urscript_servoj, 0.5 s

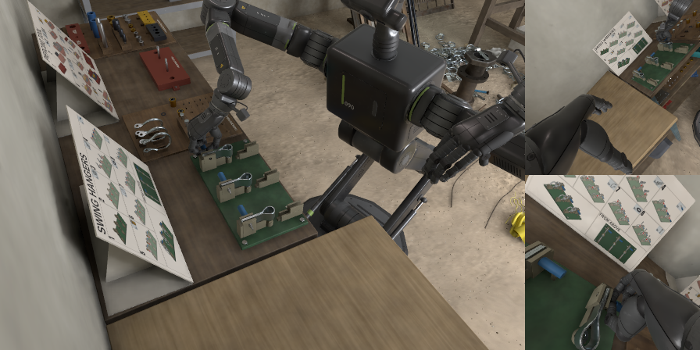R joints 130 52 -122 123 62 -71 93, 506 -228 35, 0 1 -100, 96 -29 0, 0, tips 18 37 106, 19 53 108, 7 45 63, -10 43 56, -22 42 51. L joints 128 81 -55 108 114 -109 12, 326 366 311, 0 0 -100, -87 49 0, 96, tips 15 12 123, 21 -106 124, 4 -106 125, -13 -107 122, -28 -104 102. Torso joints 171. Base. Camera 999 546 861, -48 -52 -71, -75 67 2
servoj([2.2654, 0.9062, -2.1239, 2.1397, 1.0899, -1.2439, 1.6233]) # right
rq_move(255) # right
set_thumb([0.018, 0.037, 0.106]) # right
set_index([0.019, 0.053, 0.108]) # right
set_middle([0.007, 0.045, 0.063]) # right
set_ring([-0.010, 0.043, 0.056]) # right
set_little([-0.022, 0.042, 0.051]) # right
servoj([2.2310, 1.4055, -0.9650, 1.8884, 1.9976, -1.8943, 0.2012]) # left
rq_move(0) # left
set_thumb([0.015, 0.012, 0.123]) # left
set_index([0.021, -0.106, 0.124]) # left
set_middle([0.004, -0.106, 0.125]) # left
set_ring([-0.013, -0.107, 0.122]) # left
set_little([-0.028, -0.104, 0.102]) # left
set_torso([0.171])
set_base([0.000, 0.000, 0.0000])

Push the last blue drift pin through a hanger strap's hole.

servoj([2.2615, 0.9090, -2.1181, 2.1396, 1.0904, -1.2352, 1.6292]) # right
set_thumb([0.018, 0.042, 0.104]) # right
set_index([0.020, 0.047, 0.104]) # right
set_ring([-0.010, 0.043, 0.055]) # right
set_little([-0.021, 0.041, 0.051]) # right
set_base([0.000, 0.000, -0.0002])
